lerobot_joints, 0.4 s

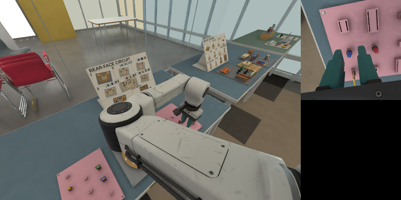R joints -19 74 100 101 -73 -83 6, 684 -242 77, 0 0 -100, 100 0 0, 25. Torso joints 457. Base. Camera 507 142 585, 57 -47 -67, -63 -78 0
{"j1.pos": -19.5, "j2.pos": 74.4, "j3.pos": 100.5, "j4.pos": 100.7, "j5.pos": -72.7, "j6.pos": -83.2, "j7.pos": 5.9, "grip.pos": 27, "t1.pos": 457.5, "forward.pos": 0.0, "left.pos": 0.0, "turn_left.pos": 0.0}

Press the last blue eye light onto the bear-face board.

{"j1.pos": -16.4, "j2.pos": 72.4, "j3.pos": 100.8, "j4.pos": 98.5, "j5.pos": -70.9, "j6.pos": -82.4, "j7.pos": 4.7, "grip.pos": 27, "t1.pos": 457.5, "forward.pos": 0.0, "left.pos": 0.0, "turn_left.pos": 0.0}
